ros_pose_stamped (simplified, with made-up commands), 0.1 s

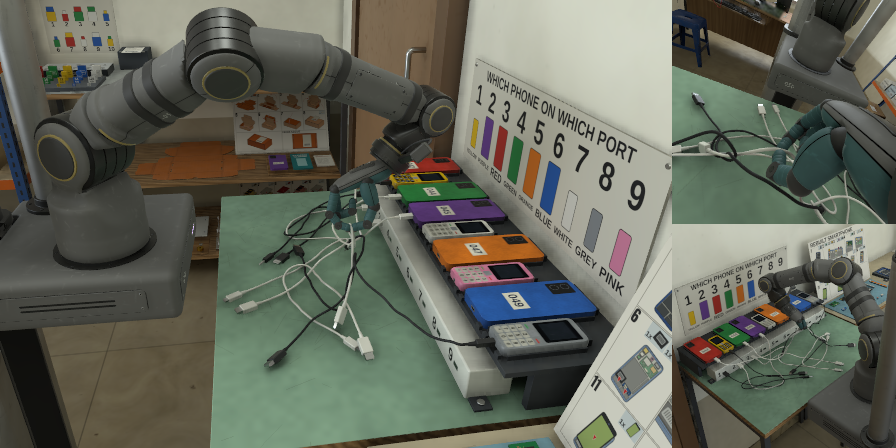R 429 -61 106, -9 -36 -93, -97 26 0, 0, tips 15 31 90, 16 42 92, 6 38 53. Base. Camera 297 -776 502, 14 88 -46, 99 -15 1
pose: {position: {x: 0.4292, y: -0.0613, z: 0.1060}, orientation: {x: 0.599, y: -0.778, z: 0.115, w: 0.149}}
gripper: {position: 0.0000}
thumb: {thumb_x: 0.0151, thumb_y: 0.0313, thumb_z: 0.0905}
index: {index_x: 0.0160, index_y: 0.0422, index_z: 0.0916}
middle: {middle_x: 0.0058, middle_y: 0.0376, middle_z: 0.0527}
base: {forward: 0.0000, left: 0.0000, turn_left: 0.000}

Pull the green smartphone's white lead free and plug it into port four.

pose: {position: {x: 0.4212, y: -0.0490, z: 0.1294}, orientation: {x: 0.599, y: -0.778, z: 0.115, w: 0.149}}
thumb: {thumb_x: 0.0161, thumb_y: 0.0405, thumb_z: 0.0857}
index: {index_x: 0.0187, index_y: 0.0333, index_z: 0.0859}
middle: {middle_x: 0.0058, middle_y: 0.0376, middle_z: 0.0526}
base: {forward: 0.0000, left: 0.0001, turn_left: 0.000}
